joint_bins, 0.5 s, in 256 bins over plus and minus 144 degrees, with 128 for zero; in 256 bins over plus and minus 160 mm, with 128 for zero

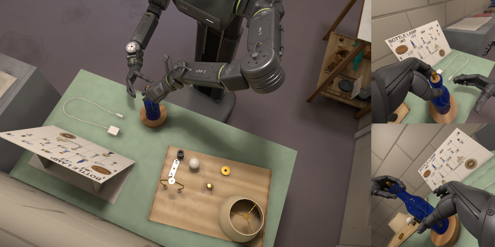R joints -23 16 -8 108 112 -28 -14, 397 -88 143, 23 97 -3, 97 -23 0, 81, tips 13 -9 104, 18 87 105, 3 88 105, -10 88 102, -24 86 87. L joints 109 27 -134 124 20 -35 140, 436 -14 225, -12 -47 -87, -97 23 1, 22, tips 12 -17 104, 21 -51 106, 4 -52 105, -8 -36 47, -18 -35 43. Torso joints 785. Base. Camera 789 371 1126, -33 -20 -92, -56 83 2

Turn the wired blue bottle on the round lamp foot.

128 128 128 128 128 128 128 255 128 128 128 128 128 128 128 128 128 128 128 128 128 128 128 119 128 138 131 133 107 131 23 128 128 128 128 128 128 128 128 128 128 128 128 128 128 128 128 128 128 128
